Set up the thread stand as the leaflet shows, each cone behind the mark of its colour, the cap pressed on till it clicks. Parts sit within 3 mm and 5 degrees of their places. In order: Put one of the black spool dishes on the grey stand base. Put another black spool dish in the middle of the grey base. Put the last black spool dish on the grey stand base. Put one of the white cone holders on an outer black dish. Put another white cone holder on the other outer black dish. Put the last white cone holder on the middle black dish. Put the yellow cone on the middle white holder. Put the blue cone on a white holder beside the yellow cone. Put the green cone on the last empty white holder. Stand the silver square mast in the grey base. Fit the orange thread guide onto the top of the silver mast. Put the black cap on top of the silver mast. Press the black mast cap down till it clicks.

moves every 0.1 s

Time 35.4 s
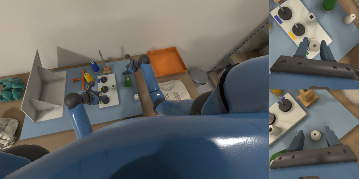C565 R480679376439576521531499595063e543648291 L447668316533583545581500441039e453652222

L502508502
L502509501
L501509501
L501511501
L501514501
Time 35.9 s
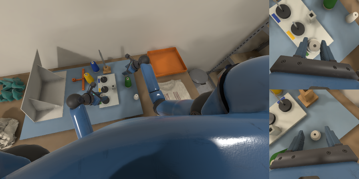C565 R480679376439576521531499595063e543648292 L447671316533583545581500441039e453652221

L501518502
L501521502
L501523501
L500523501
L500519501
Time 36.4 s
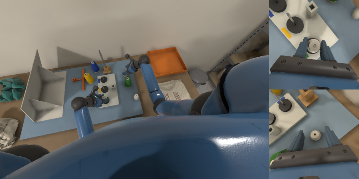C565 R480679376439576521531499595063e543648292 L447683316533583545581500441039e454651217

L501513501
L501509501
L501507502
hold
L501503501
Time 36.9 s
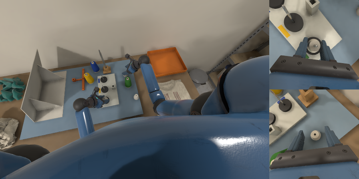C565 R480679376439576521531499595063e543648292 L447687316533583545581500441039e455651217

hold
hold
L501503501499500500515
hold
hold
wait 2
